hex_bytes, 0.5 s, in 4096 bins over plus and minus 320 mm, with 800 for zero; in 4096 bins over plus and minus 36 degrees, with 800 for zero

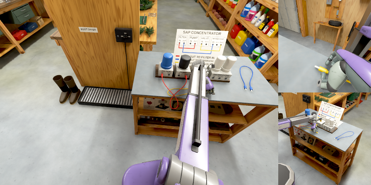R 538 711 617, 50 87 3, 6 0 -100, 10, tips 17 28 104, 18 68 105, 6 36 86, -8 32 78, -18 32 70. Base. Camera 1583, 0 76 65, 100 0 0

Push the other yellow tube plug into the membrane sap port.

7E07FC84F800800800E61800800800800800800800800800800800800800800800800800800
